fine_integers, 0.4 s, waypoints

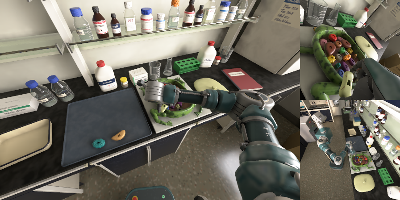R 506 -120 103, 0 0 -100, 65 -76 0, 46, tips 15 5 124, 16 87 125, 6 44 65, -10 42 59, -21 41 53. Base. Head -5 49. Camera 131 -10 605, 65 -5 -76, -8 -100 0
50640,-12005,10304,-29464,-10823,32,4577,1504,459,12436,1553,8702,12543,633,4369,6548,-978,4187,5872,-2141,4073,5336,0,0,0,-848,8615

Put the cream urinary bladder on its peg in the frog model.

53724,-20170,9804,-31166,-4064,69,3085,1530,1160,12453,1453,8102,12543,633,4469,6548,-995,4137,5917,-2141,4073,5235,1,-2,1,-851,8615
